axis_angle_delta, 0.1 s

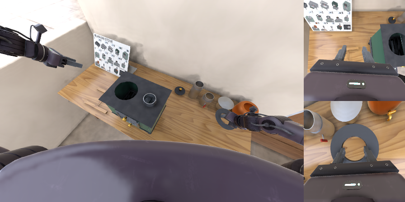R 378 -485 106, 41 -10 -91, -54 -83 -16, 58. L 536 415 399, 51 -35 -79, -55 -83 1, 50. Base. Camera 121 2 754, 50 2 -86, 4 -100 0

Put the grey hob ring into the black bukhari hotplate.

right position: 2.7 4.0 2.6; rotation: 0.37 -0.33 0.87 8.6; gripper: 7.2
left position: 0.0 0.0 0.0; rotation: -0.97 -0.21 -0.08 0.1
base: 0.0 0.0 0.0
